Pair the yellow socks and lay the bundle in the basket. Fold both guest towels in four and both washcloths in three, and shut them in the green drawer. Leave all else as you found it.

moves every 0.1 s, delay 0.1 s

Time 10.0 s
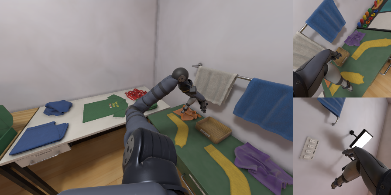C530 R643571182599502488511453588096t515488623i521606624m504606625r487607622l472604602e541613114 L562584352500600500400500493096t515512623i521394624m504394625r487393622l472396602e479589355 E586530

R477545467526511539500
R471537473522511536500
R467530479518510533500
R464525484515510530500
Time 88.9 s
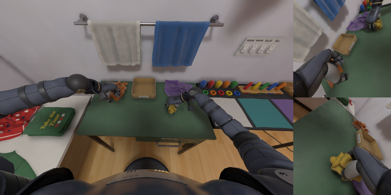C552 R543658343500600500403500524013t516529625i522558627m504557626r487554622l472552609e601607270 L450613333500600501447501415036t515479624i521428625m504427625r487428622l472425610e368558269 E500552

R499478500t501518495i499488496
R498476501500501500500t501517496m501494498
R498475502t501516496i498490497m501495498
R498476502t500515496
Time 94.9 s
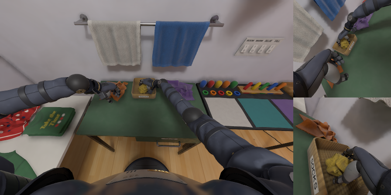C552 R492655393474594523430466563083t515498625i521597626m504596626r488595622l472597606e551602297 L450613333500600501447501415036t515479624i521428625m504427625r487428622l472425610e369558270 E500552

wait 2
Rt499495499
Rt499497499
Rt499499500
Rt500501500
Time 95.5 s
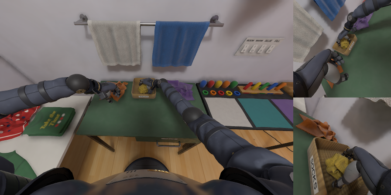C552 R492655393475594522430466563090t515491623i521596626m504596626r488597622l472597606e551602297 L450613333500600501447501415036t515479624i521428625m504427625r487428622l472425610e369558270 E500552

Rt500502501
Rt499503501
Rt499503501
Rt499504501
Rt499505501
Rt499506501
Rt499507501
R500506499
Rt499508501
hold
Rt499506501
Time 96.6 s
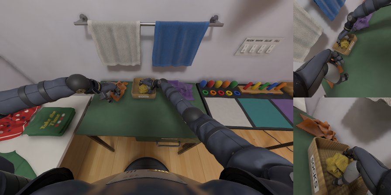C552 R492655393475594522430467563084t515497624i521596626m504596626r488597622l472597606e551602297 L450613333500600501447501415036t515479624i521428625m504427625r487428622l472425610e368558270 E500552

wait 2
Rt500502500
Rt500501500
Rt500499500
hold
Rt500498500
Rt501497500
Rt501496500
R500503499
R500500499t501495499
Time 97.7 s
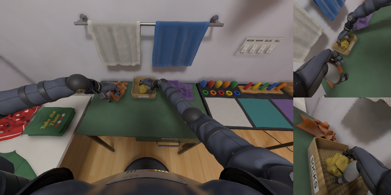C552 R492655393475594522430466563081t514500625i521596626m504596626r488597622l472597606e551602297 L450613333500600501447501415036t515479624i521428625m504427625r487428622l472425610e369558270 E500552

R501494498
R501485498t501496499
R502477498t500499500
R502471498t500501501
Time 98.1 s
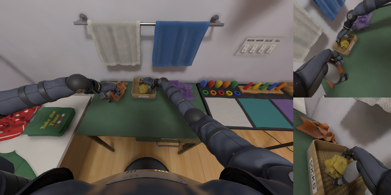C552 R492650392475594523430466563085t515496624i521596626m504596626r488597622l472597606e553603296 L450613333500600500447501415036t515479624i521428625m504427625r487428622l472425610e368558269 E500552

R503469497
R504468496500501500500t500502500
R508471492500503500500
R513473487500505500500
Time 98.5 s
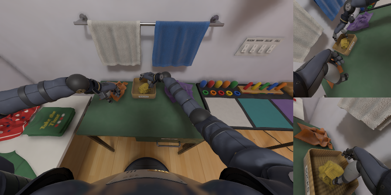C552 R495635390475594523431466564083t515498625i521596626m504596626r488597622l472597606e562604295 L450613333500600500447501415036t515479624i521428625m504427625r487428622l472425610e369558269 E500552

R519476482500506500500e529508488
R525478478500506500500e531509484
R528480474499506500500e530510481
R530480473499507501500
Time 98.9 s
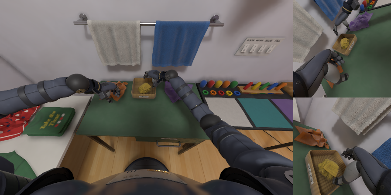C552 R503626382477594526437466570083t515498624i521596626m504596626r488597622l472597606e571607290 L450613333500600500447501415036t515479624i521428625m504427625r487428622l472425610e368558269 E500552

R530481474500507501500
R529482475500506500500
R528483476500506500500
R528483478499507500500
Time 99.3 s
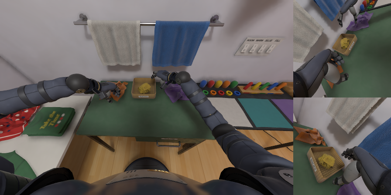C552 R517617370480594528445465576084t515498624i521596626m504596626r488597622l472597606e584610281 L450612333500600500447501415036t515479624i521428625m504427625r487428622l472425610e368558269 E500552

R528484479499508500500
R528484479500508500500
R528485479500507500500
R528485479499507500500
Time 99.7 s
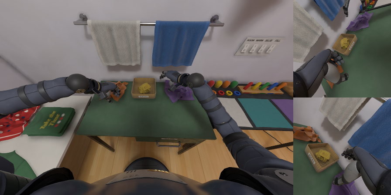C552 R529610361483594531454465582084t515498624i521596626m504596626r488597622l472597606e594610273 L450613333500600500447501415036t515479624i521428625m504427625r487428622l472425610e368558269 E500552

R529486478499508499500
R530487478500508499500
R530487479500508500500
R530487479499508500500
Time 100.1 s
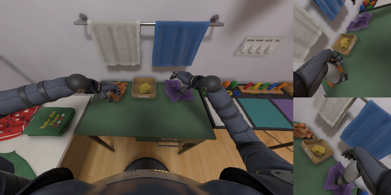C552 R543604351487594532465465587084t515498624i521596626m504596626r488597622l472597606e603609265 L450613333500600500447501415036t515479624i521428625m504427625r487428622l472425610e368558269 E500552

R529489480499507500500
R526491482500506500500
R522493485500505500500
R518494488500505500500
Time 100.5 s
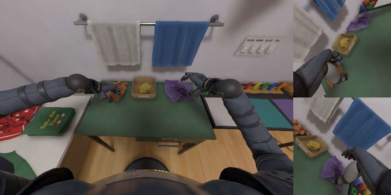C552 R555599343490594533474465590084t515498624i521596626m504596626r488597622l472597606e611605255 L450613333500600500447501415036t515479624i521428625m504427625r487428622l472425610e368558269 E500552

R513496492
R508498495499502499500
R504499498
hold
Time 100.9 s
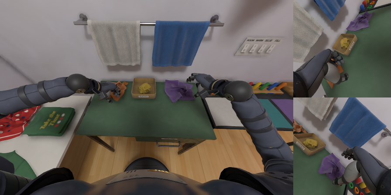C552 R560598339492594533478466591084t515498624i521596626m504596626r488597622l472597606e615603250 L450613333500600501447501415036t515479624i521428625m504427625r487428622l472425610e368558269 E500552

R500500500500500500500
hold
Rt500501500l500497502 Lt500501500i500499500m500499500r500498500l500498500
R500499500t500510500i500492500m500491500r500492500l500486503 L501499500501499500500t500506500i500494500m500494500r500494500l500494500
R501498500501500501500t500512500i500489500m500488500r500489500l500492503 L502497500
R501495500503501501500t500512500i500490500m500488500r500489500l500492501 L504494501502499499500m500496500
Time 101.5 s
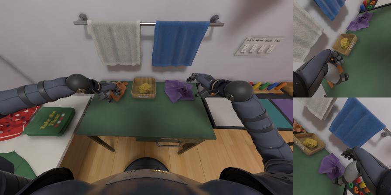C552 R560598339492594533478466591079t515500624i521594626m504594626r488595622l472592608e615603250 L450612333500600501448501415040t515480624i521426625m504425625r487425622l472423610e368558269 E500552

R502492500504501501500t500510500i500490500m500490500r500489500l500495500 L507489502504498498500
R502489501505501502500t500504500i500496500m500495500r500496500 L510485503507496496500
R502486502506501502500t500503500i500496500m500496500r500495500l500497500 L513482504509495495500
R503483503507502502500t500502500 L516478505510495495500
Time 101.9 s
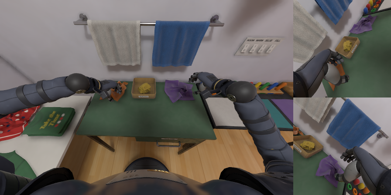C552 R561594340491592539480460590052t515513624i521581626m504580626r488581622l472582609e616603249 L453608334503600508451508413048t515484624i521422625m504421625r487422622l472420610e369558270 E500552

R504481504508502503500t500514498i500492499m500495499 L518475507511494495500
R504480505509502503500t500505499i500497499m500498499 L519474508512494494500
R504479506510502503500t500498500i500500499m500501500 L520474509512494493500e508502513
R503479507510503503500i500503500 L520474510512494493500e511502516
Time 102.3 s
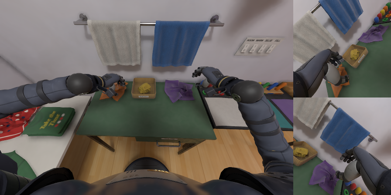C552 R562586342488586550484449585039t515522623i521576625m504576625r488579622l472581609e615604248 L461597338510596525460527412048t515485624i521422625m504421625r487422622l472420610e371559274 E500552

R503480508509503503500 L521474510513493494500e514504520
R503481509509502503500 L521476511513493494500
R504481510510502504500 L521476513513494493500
R503481511510502504500 L521476513513494493500
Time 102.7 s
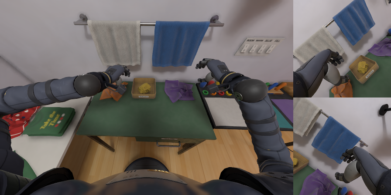C552 R564577346487577562490437577048t515516624i521579625m504579625r488579622l472581609e612606250 L470585343516588544473547416048t515485624i521422625m504421625r487422622l472420610e377561282 E500552

R502482511509502503500 L521476513513493494500
R503482511509503503500 L521477514512493494500
R503482512510503503500 L521478515512494493500
R502483513510502503500 L521478515513494494500e526506520
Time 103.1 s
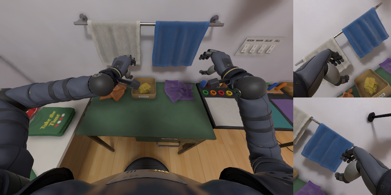C552 R565568351485567573497426567048t515516624i521579625m504579625r488579622l472581609e608609253 L480574350519576562486565425048t515485624i521422625m504421625r487422622l472420610e387565292 E500552

R502483513510502503500 L521478515514494494500e530502520
R502483513511501502500 L522479516514496496500
R502483514513501500500 L522479517515499498500
R502484516514500499500 L522480518516500499500
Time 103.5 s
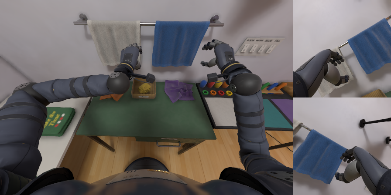C552 R566560358484554583501416555048t515516624i521579625m504579625r488579622l472581609e603612257 L489564358519560578498579439048t515485624i521422625m504421625r487422622l472420610e399567301 E500552

R502485518514500500500 L522481519516500499500
R502485520514500500500 L522481521516500499500
R502485521513500500500 L522481523515500500500e522498510
R502485522513500500500 L522482523515500500500e523495510
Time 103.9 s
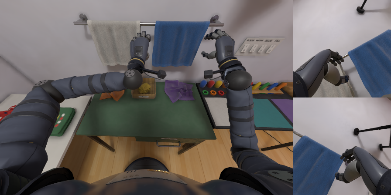C552 R567552366485535592501407536048t515516624i521579625m504579625r488579622l472581609e598614261 L499554367519539590499592460048t515485624i521422625m504421625r487422622l472420610e409569306 E500552

R502485523514500500500 L522482524516500499500e524497509
R501487522513500499500 L521484523515500499500
R501489521511500499500 L518486521513500500500
R502491517509500500500 L514488517510501500500
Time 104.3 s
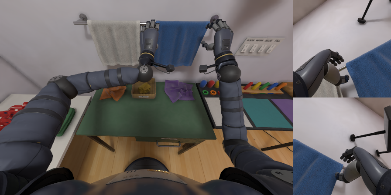C552 R568544376485516598500401516048t515516624i521579625m504579625r488579622l472581609e592614269 L509545378519518597500598482048t515485624i521422625m504421625r487422622l472420610e420567310 E500552

R501493513507500500500 L511491513508501499500
R500494509505500500500 L508494509506500499500
R500496506503500500500 L505496506504500500500
R500498503502500500500 L503497503502500500500
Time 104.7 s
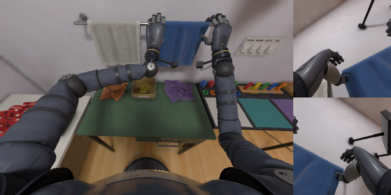C552 R568541383485505599500400505048t515516624i521579625m504579625r488579622l472581609e589612274 L514541385520505598500600495048t515485624i521422625m504421625r487422622l472420610e428567311 E500552

hold
hold
hold
hold
R500500503 L500500503
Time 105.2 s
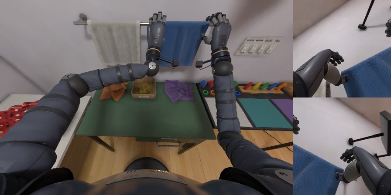C552 R568540384485503599500400503048t515516624i521579625m504579625r488579622l472581609e589612275 L515540385520503598500600497048t515485624i521422625m504421625r487422622l472420610e429567312 E500552

R500500506 L500500506
R500500509 L500500509e502495501
R500500512 L500500512
R500500513 L501500513
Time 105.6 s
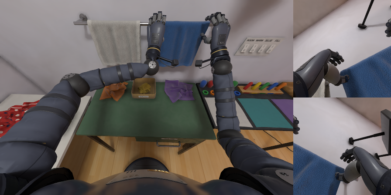C552 R568540386485504599500400504048t515516624i521579625m504579625r488579622l472581609e588611276 L515540388520503598500600497048t515485624i521422625m504421625r487422622l472420610e430566312 E500552

R500500513 L501500513
R500499513 L501500513
R500500512 L500500512
R500500510 L500500510
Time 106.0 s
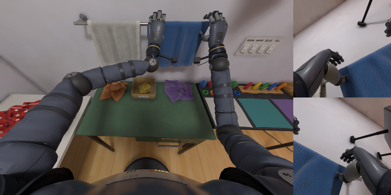C552 R568540392485504599500400504048t515516624i521579625m504579625r488579622l472581609e588609280 L516540394520503598500600497048t515485624i521422625m504421625r487422622l472420610e432565312 E500552

R500500507 L500500507
hold
hold
R500500500
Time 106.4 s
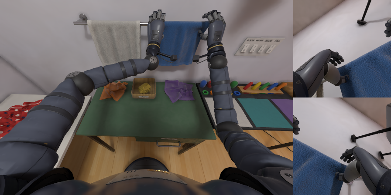C552 R568540395485503599500400504048t515516624i521579625m504579625r488579622l472581609e587607282 L516540397520503598500600497048t515485624i521422625m504421625r487422622l472420610e434565312 E500552

L500500500
Rt500501500m500499500r500499500l500499500 Lt500498500i500501500m500501500r501501500
Rt500505500i500495500m500495500r500495500l500495500 Lt500494500i500505500m500505500r501505500l500504500
Rr500495500 Lr500505500
